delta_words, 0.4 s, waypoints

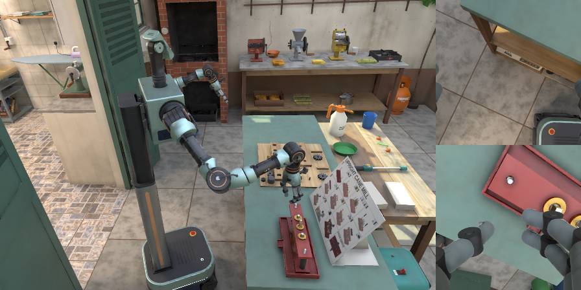R 284 903 985, 3 100 0, 50 -2 -87, 26, tips 0 -22 146, 12 21 146, -12 21 147. L 6 847 1979, 41 90 14, 33 0 -94, 126, tips 0 75 145, 12 -74 147, -12 -74 147. Base. Camera 1100, -2 53 85, 100 4 0

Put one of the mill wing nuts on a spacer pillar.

R left 7 away 13 tipaway 1 cw 39 tipleft 1 open 1t500500500i500500500m500500500 L right 0 B500500500
